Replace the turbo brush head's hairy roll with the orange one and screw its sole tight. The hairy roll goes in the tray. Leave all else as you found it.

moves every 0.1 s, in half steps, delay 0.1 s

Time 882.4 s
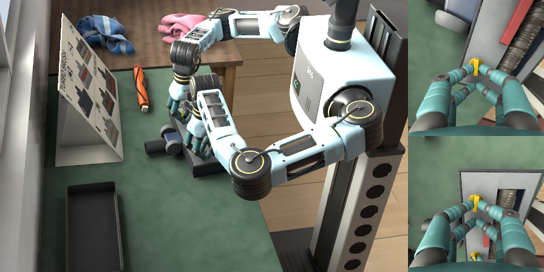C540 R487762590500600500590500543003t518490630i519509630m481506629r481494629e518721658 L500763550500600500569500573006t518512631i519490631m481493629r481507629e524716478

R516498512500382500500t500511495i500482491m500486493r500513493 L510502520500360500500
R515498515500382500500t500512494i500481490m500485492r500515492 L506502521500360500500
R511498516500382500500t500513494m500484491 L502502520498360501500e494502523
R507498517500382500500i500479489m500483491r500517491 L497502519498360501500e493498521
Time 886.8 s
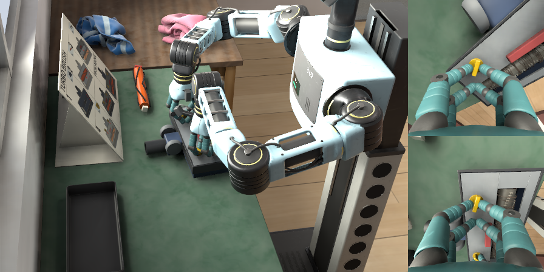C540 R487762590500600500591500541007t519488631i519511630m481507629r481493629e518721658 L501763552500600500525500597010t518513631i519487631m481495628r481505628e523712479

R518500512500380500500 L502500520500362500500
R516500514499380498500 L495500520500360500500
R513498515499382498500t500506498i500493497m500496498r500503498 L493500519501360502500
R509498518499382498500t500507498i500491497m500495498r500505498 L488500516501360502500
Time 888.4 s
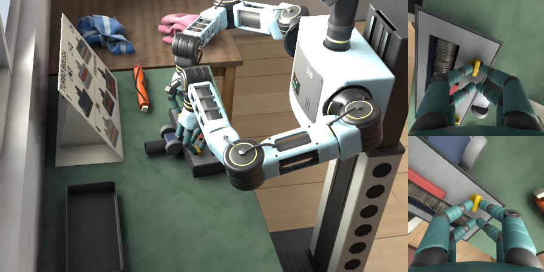C540 R488761598500600500422501562008t519487631i519512630m481508629r481492629e522715666 L494762557500600500416500445010t518513630i519488630m481491629r481509629e522718487

R514480482502624499500i500505501m500508502r500492502 L522478504501624502500
R511488478502640499500m500507502r500493502 L525488499500640500500t500501500i500498500
R508494475500646500500e484504482 L524494495500646500500
R501498475500648500500 L524498491500648500500
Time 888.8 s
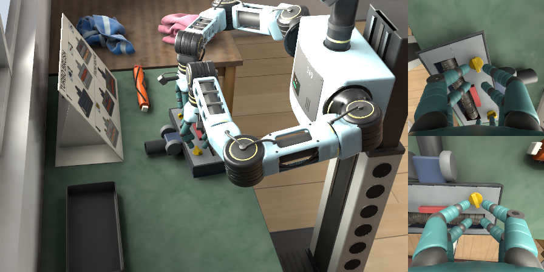C540 R490758595500600500481500598019t519482631i519518631m481516631r481484631e521715664 L497759558500600500401500513021t519518631i519482631m481482631r481518631e521714486

R497498476501650502500 L523498487500648500500
R492500477500650500500m500501500r500499500 L520498482500648500500
R488500480500648500500 L515500479500648500500
R485504483500648500500 L510502476500650500500
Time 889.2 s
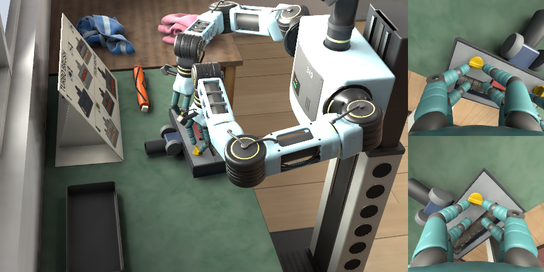C540 R489758591500600500563500578019t519482631i519518631m481518631r481483631e518717661 L500759556500600500446500584020t519518631i519481631m481482631r481518631e521711483

R482506488502648499500 L506508476500650500500
R479514493502650499500 L499514475499650498500
R479520498502646499500t500504500i500495500m500495500r500505500 L495520476499646498500t500496500i500504500m500505500r500495500
R482518501501630502500 L493518481500628500500
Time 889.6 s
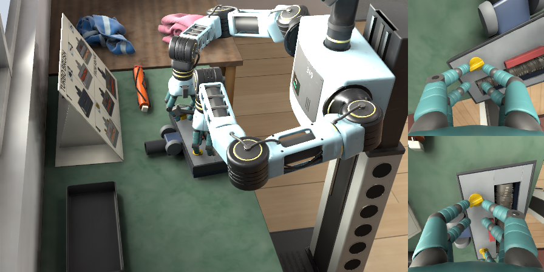C540 R485760590501600500600499491018t519483631i519517631m481517631r481483631e517720657 L501761551500600500540500592019t519517631i519482631m481482631r481517631e522709478

R486512502501606502500t500504500i500495500m500495500 L492512486500606500500t500496500i500504500m500505500r500495500
R492506502501568502500t500504500i500501500m500495500r500505500 L495506489500568500500t500496500i500504500m500505500r500495500
Rt500504500m500496500r500504500 Lt500496500i500504500m500504500r500496500
Rt500502500i500495499m500496499r500503499 Lt500496500i500504500
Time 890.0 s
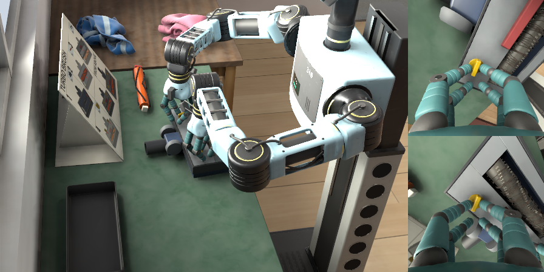C540 R483762590500600500584500446011t519488631i519515631m481511631r481489631e517722657 L499762549500600500578500563010t519513631i519487631m481489631r481511631e523709477

Rt500506498i500486496m500490496r500509496 Lt500495498i500507497m500508497r500492497
Rt500504498i500489497m500493497r500506497 Lt500485492i500522488m500522488r500478488
Lt500477486i500534478m500531478r500469478
R504500499500488500500 L504500501500486500500t499480489i500530482m500524484r500476484
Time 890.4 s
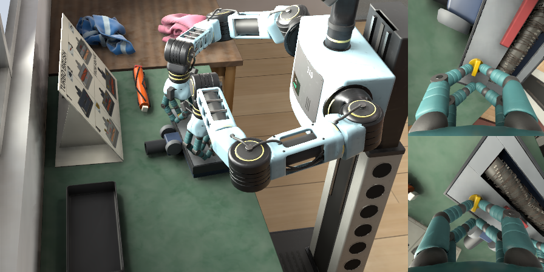C540 R483762590500600500584500445007t519489631i519512631m481506629r481493629e517722657 L499763549500600500578500562010t519513631i519487631m481494629r481505629e523709477

R508500498500466500500 L507500504500460500500t499478489i500531481m500524484r500475484
R512500497500436500500 L510500507500426500500t500477487i500534478m500527481r500473481
R515500496500410500500 L512500513500394500500t500476486i500535477r500473480
R518500497500392500500 L511500518500374500500e498520515
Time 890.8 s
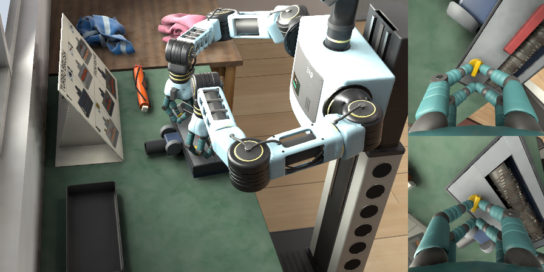C540 R484762590500600500594499466007t519489630i519512631m481506629r481493629e517722657 L500763550500600500559500581010t518513631i519487631m481495628r481505629e523709477

R520500498501384502500 L507500519500364500500m500527480
R519500503501380502500 L503500520500362500500
R520500505500380500500 L500500521502362499500t500475486i500535476m500528479r500472479
R517500508500380500500 L495500520502362499500i500536476m500529479r500471479
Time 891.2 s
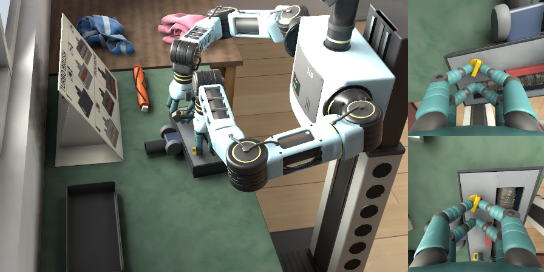C540 R487762590500600500592500540007t519489630i519512631m481506629r481493629e517720658 L501762554500600500475500597010t518513631i519487631m481495628r481505628e522712481

R516500512498380501500 L490500517500360500500i500536475m500529478r500471478
R514500513498380501500 L488500516500360500500
R511500516498380501500 L485500513501360502500
R509500516500380500500 L481500507501362502500
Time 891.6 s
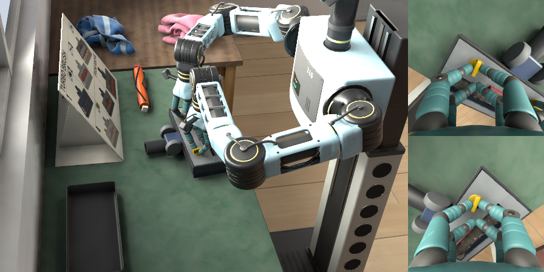C540 R489762592500600500553500585007t519488630i519511631m481506629r481493629e519718661 L499762557500600500418501557010t518513631i519487631m481495628r481505628e521714484

R505500517500380500500i500492497 L480500503501362502500e502518514
R503500518500382500500i500491497r500503499 L479500500500360500500e503520512
R499500517499382498500t499505498i500490496m500496498r500505498 L480500495501360502500e505522509
R496500516499390498500i500489496m500495498 L483500492501370502500
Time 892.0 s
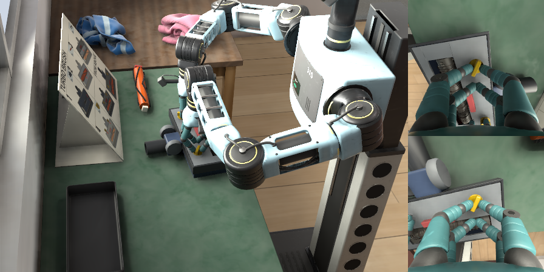C540 R490762595500600500486500599007t519488630i519511631m481506629r481493629e521716664 L496762558501600500402500479010t518513631i519487631m481495628r481505628e522717486

R495500512499404498500 L487500489501388502500
R498500507498430501500t500504499i500492497m500497499r500503499 L491500490501420502500t501477488i500533479m500526482r500474482
Rt500500499i500498498m500503500r500497500 L496500495501456502500t501488494i500520490m500512493r500488493
R504494499500500500500t500495501i500505500m500510502r500491502 L502494499500498500500t501500499i500502498m500494501r500506501
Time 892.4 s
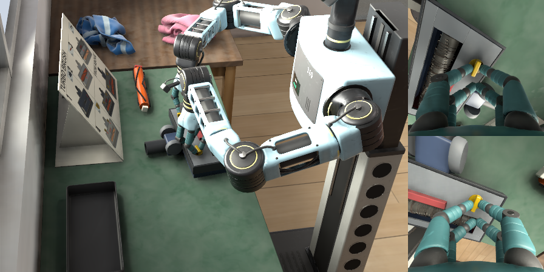C540 R489762597500600500437500577006t519488630i519511631m481507629r481493629e522715665 L493762556500600500433500425010t518513631i519487631m481495628r481505629e522719487

R507484494500538500500t500494501i500507501m500511502r500489502 L505484503500538500500t501505500i500495500m500487502r500513502
R507476488500576500500t500494501i500508501 L512476505501578502500t500505500i500494500r500512502
R509476481500610500500t500497500i500505501 L519476507501612502500t500505501i500493501m500491502r500509502
R506482477502634499500i500502500 L523484506500634500500i500497501
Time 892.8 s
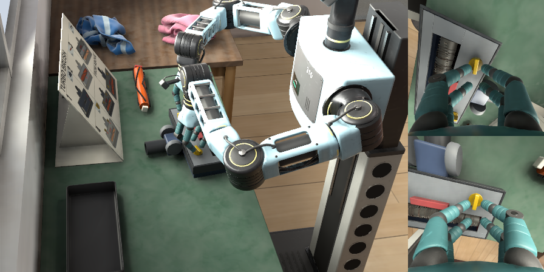C540 R490759596500600500467500595019t519482631i519518631m481517631r481483631e521715665 L494759557500600500411500453019t519518630i519483631m481484630r481516630e522717487

R504490476502644499500 L523490502500644500500
R497496476502648499500m500501500 L524496497500646500500
R493498477500648500500e484508480 L525498493500648500500
R488500479501650502500 L524500489500648500500
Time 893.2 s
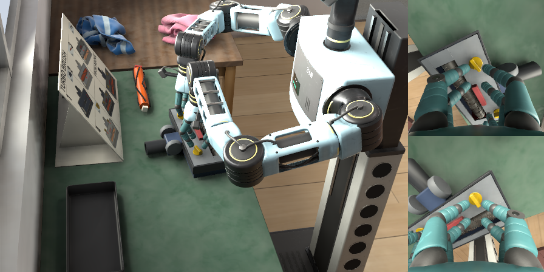C540 R489758592501600500550500587020t519482631i519518631m481518631r481482631e518717661 L498759557500600500407500536020t519518631i519482631m481482631r481518631e521714485

R484498482501650502500 L522498483500648500500
R482502486500650500500 L517500479500648500500
R479504491500648500500 L512504478499650498500
R479510498502648499500 L508512475499650498500
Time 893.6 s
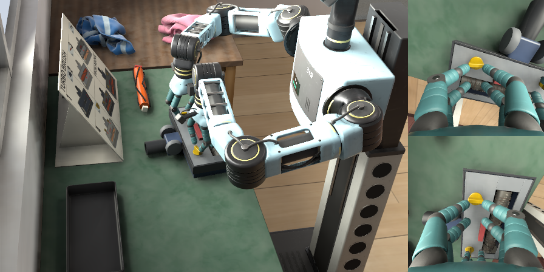C540 R486758590500600500596500528020t519482631i519518631m481518631r481482631e517718659 L501759555500600500457500590020t519518631i519482631m481482631r481518631e521712482

R480518503502648499500 L504518476500650500500
R483520505500638500500t500505500i500495500m500494500r500505500 L498520478502638499500t500496500i500506500m500505500r500495500
R486516508501620502500 L497516480500620500500
R490508507501588502500i500501500r500505500 L496510487500586500500t500496500m500505500r500495500
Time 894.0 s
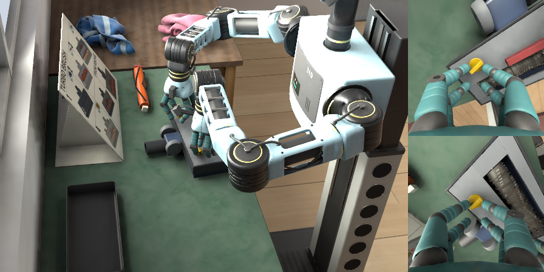C540 R483761590501600500585499447016t519484631i519516631m481516631r481484631e517720657 L501762551500600500539500592017t519517631i519484631m481484631r481516631e522710478

R495504505501550502500t500505500i500503500m500495500r500505500 L498504492500550500500t500496500i500505500m500505500r500495500
Rt500505498i500491497m500492497r500508497 Lt500496500m500504500
R502500499t500515493i500473488m500476487r500523488 Lt500499500m500501500r500498500
L502502499t500490495i500518491m500515492r500484492
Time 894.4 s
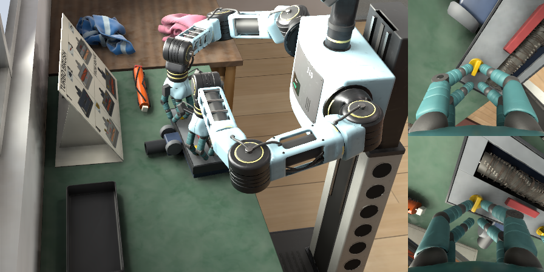C540 R481762591500600500565500424008t519488631i519513630m481508630r481491630e517722657 L500762550500600500565500576010t519513631i519487632m481489631r481511631e523710477

Ri500480490m500484491r500516492 Lt500481489i500531481m500528482r500472482
R502498499500496500500t500513494i500480490m500484491r500516491 L502502499500494500500t500478488i500534479m500529481r500471481
R505498496500476500500i500479490m500483491r500517491 L505500503500472500500t500477488i500534477r500474482
R509498493500452500500t500514493i500478488m500482489r500518490 L507500509500444500500t500477487i500537473m500530478r500471478
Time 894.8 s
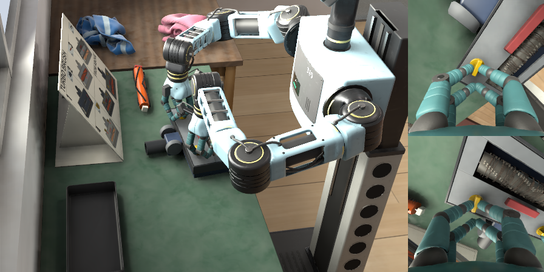C540 R482762591500600500566500425003t519490630i519510630m481505628r481494628e517722657 L500762550500600500564500577006t518511629i519489631m481495628r481505628e523710477

R512498490500422500500t500515493i500477488m500481489r500519489 L508500514502408499500t500476486i500538472m500531477r500470477
R516498491500400500500t500516492i500476486m500480487r500520488 L507500519502382499500t500479488i500536475m500528480r500472480e499520517
R519498493500388500500t500517492i500475486m500479487r500521488 L504500522502368499500t501477486i500538471m500530477r500470476e498524521
R519498495500384500500t500518491i500474485m500478486r500522487 L500500523502362499500
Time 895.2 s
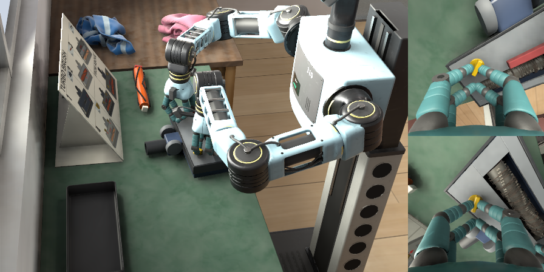C540 R483762590500600500593500462003t519490630i519509630m481505628r481494628e517721657 L501762552500600499516501599006t518511629i519489631m481495628r481505628e522711479

R520498498500382500500i500473484m500477485r500523486 L496500522502360499500
R521498500500380500500t500519490i500472483m500476484r500524485 L491500521502360499500t500476486i500539471m500531476r500469476
R520498505500380500500i500472482m500475483r500525484 L486500518502360501500
R519498507500380500500 L483500513502360501500
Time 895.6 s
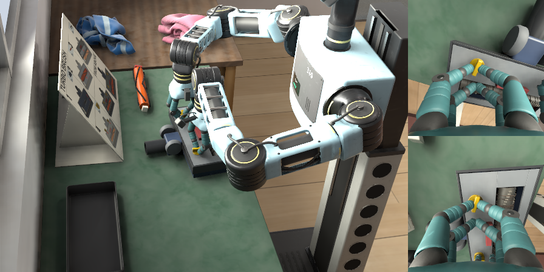C540 R487762590500600500595500530002t519490630i519509630m481505628r481495628e517720658 L500762556500600499440501580006t518510629i519489631m481495628r481505628e522714483

R517498510500382500500 L482500509502360501500
R516498512500382500500r500524484 L481500505502360501500
R512498513500382500500m500475484 L479500500501360502500
R511498516500382500500 L480500495501362502500
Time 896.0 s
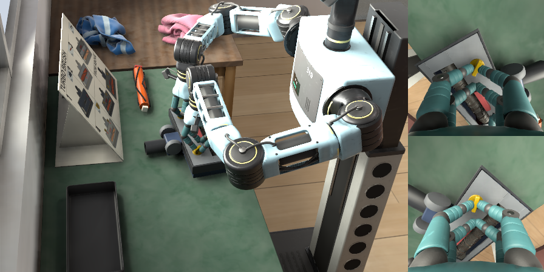C540 R489762592500600500546500589002t519490630i519509630m481505628r481495628e519717662 L497762558501600500400501500005t517510629i519489631m481495628r481505628e522717487

R507498517500380500500 L481500491501362504500
R505498517500384500500 L482500488499364504500e503502495
R502498516500396500500 L487500485499378502500e502500493
R501498512500416500500t500514493i500479488m500481489r500518489 L492500486499400502500t501482490i500531480m500525483r500476483e502498491
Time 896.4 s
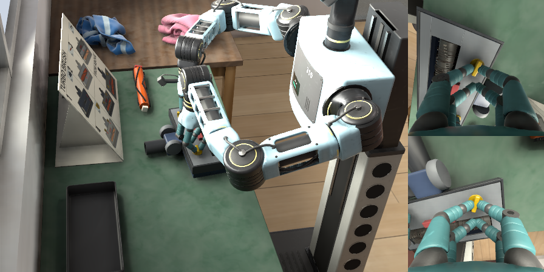C540 R490762595500600500481500598002t519490630i519509630m481505628r481495628e521715664 L493762557501600500429501429005t517510629i519489631m481495628r481505628e522718487

R500498506500446500500t500505498i500492497m500493497r500507497 L497500488499438502500t500494497i500512495m500509495r500491495
R501496502500480500500t500499500i500501500m500501500r500499500 L500498494499476502500t500501500i500499500m500499500r500501500
R503488495502520499500t500497500i500503500m500503500r500497500 L504490499499520502500t500503500i500497500m500497500r500503500
R506478490502558499500t500495500i500505500m500505500r500495500 L508480506501558502500t500504500i500496500m500496500r500504500
